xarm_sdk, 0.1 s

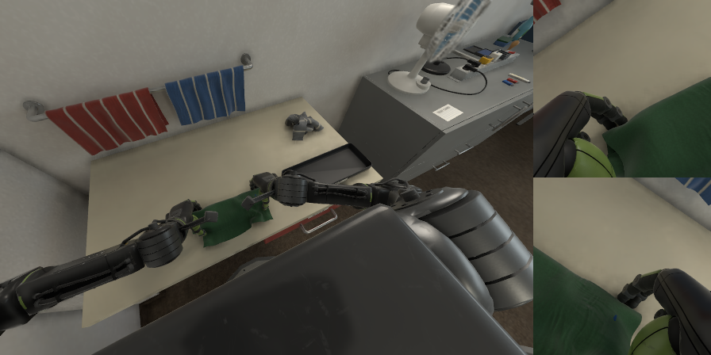R 341 -128 796, 1 14 -99, 100 -1 0, 73, tips 15 5 125, 23 92 126, 7 93 125, -10 40 66, -21 39 60. L 348 79 796, 1 -14 -99, -100 0 -1, 73, tips 15 -3 124, 23 -90 126, 6 -93 125, -10 -40 66, -22 -39 59. Base. Head -26 57. Camera 84 -30 1349, 49 -23 -84, -44 -90 0
right.set_servo_cartesian([341.0, -127.9, 795.7, 179.7, -8.2, 89.3])
right.set_gripper_position(645)
right.move_thumb(15.5, 4.6, 125.0)
right.move_index(23.2, 91.7, 125.7)
right.move_middle(6.7, 93.3, 125.0)
right.move_ring(-10.0, 40.1, 66.2)
right.move_little(-21.4, 38.9, 59.6)
left.set_servo_cartesian([347.8, 79.1, 795.9, -179.6, -8.1, -90.2])
left.set_gripper_position(645)
left.move_thumb(15.2, -3.3, 124.5)
left.move_index(23.3, -89.7, 125.5)
left.move_middle(6.2, -92.6, 125.1)
left.move_ring(-10.0, -40.0, 65.8)
left.move_little(-21.6, -38.8, 59.2)
base.move(0.0, 0.0, 0.0)
head.move(-25.8, 57.3)

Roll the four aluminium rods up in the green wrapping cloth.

right.set_servo_cartesian([340.0, -127.9, 794.4, 180.1, -8.2, 89.2])
right.set_gripper_position(496)
right.move_thumb(15.5, 13.6, 124.0)
right.move_index(24.2, 81.7, 124.7)
right.move_middle(6.7, 81.3, 125.0)
right.move_ring(-10.1, 40.3, 66.3)
right.move_little(-21.4, 39.0, 60.0)
left.set_servo_cartesian([347.5, 79.1, 795.4, -179.8, -8.1, -90.2])
left.set_gripper_position(465)
left.move_thumb(15.3, -16.3, 124.5)
left.move_index(23.3, -78.7, 125.5)
left.move_middle(6.2, -80.6, 125.1)
left.move_ring(-10.1, -40.1, 65.6)
left.move_little(-21.4, -38.8, 59.1)
